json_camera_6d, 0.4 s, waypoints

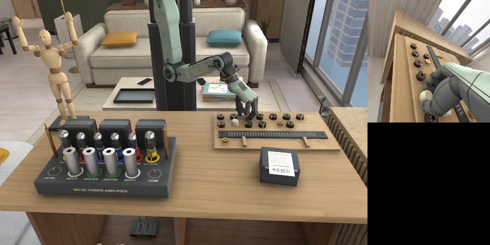R 279 -36 1293, 4 84 53, 72 35 -61, 26, tips 19 30 148, 31 73 150, 8 77 149, -13 49 79. Base. Camera 703, -4 -84 -53
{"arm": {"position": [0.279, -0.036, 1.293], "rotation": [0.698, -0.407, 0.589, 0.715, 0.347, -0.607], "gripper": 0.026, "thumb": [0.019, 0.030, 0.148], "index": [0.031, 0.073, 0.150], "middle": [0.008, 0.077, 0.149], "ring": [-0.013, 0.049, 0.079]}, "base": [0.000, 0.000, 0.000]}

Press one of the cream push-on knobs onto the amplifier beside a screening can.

{"arm": {"position": [0.277, -0.044, 1.288], "rotation": [0.698, -0.407, 0.589, 0.715, 0.347, -0.607], "gripper": 0.008, "thumb": [0.022, 0.057, 0.141], "index": [0.029, 0.062, 0.145], "middle": [0.007, 0.066, 0.145], "ring": [-0.013, 0.049, 0.074]}, "base": [0.000, 0.000, 0.000]}
